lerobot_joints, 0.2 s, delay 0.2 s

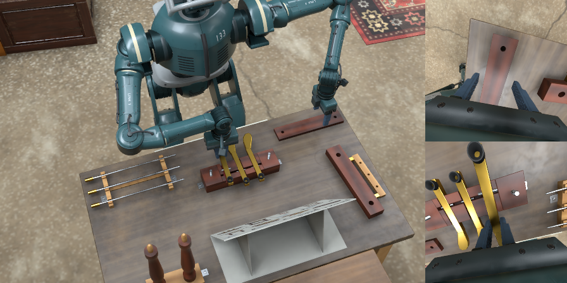R joints 74 19 -93 112 -107 89 96, 339 -14 96, 0 -1 -100, -5 -100 1, 18. L joints 72 97 -103 126 72 -63 -57, 265 412 56, 1 0 -100, 100 1 1, 72. Torso joints 326. Base. Camera 1405 -355 1750, -56 16 -82, 31 95 -2
{"right_j1.pos": 74.0, "right_j2.pos": 19.3, "right_j3.pos": -92.6, "right_j4.pos": 112.1, "right_j5.pos": -106.9, "right_j6.pos": 89.0, "right_j7.pos": 96.3, "right_grip.pos": 16, "left_j1.pos": 71.5, "left_j2.pos": 97.2, "left_j3.pos": -103.1, "left_j4.pos": 126.0, "left_j5.pos": 71.9, "left_j6.pos": -63.3, "left_j7.pos": -56.5, "left_grip.pos": 65, "t1.pos": 326.0, "forward.pos": 0.0, "left.pos": 0.0, "turn_left.pos": 0.0}

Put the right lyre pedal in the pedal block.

{"right_j1.pos": 72.2, "right_j2.pos": 18.5, "right_j3.pos": -94.6, "right_j4.pos": 111.6, "right_j5.pos": -109.4, "right_j6.pos": 87.4, "right_j7.pos": 94.7, "right_grip.pos": 0, "left_j1.pos": 71.5, "left_j2.pos": 97.2, "left_j3.pos": -103.1, "left_j4.pos": 126.0, "left_j5.pos": 71.9, "left_j6.pos": -63.3, "left_j7.pos": -56.5, "left_grip.pos": 65, "t1.pos": 326.3, "forward.pos": 0.0, "left.pos": 0.0, "turn_left.pos": 0.0}
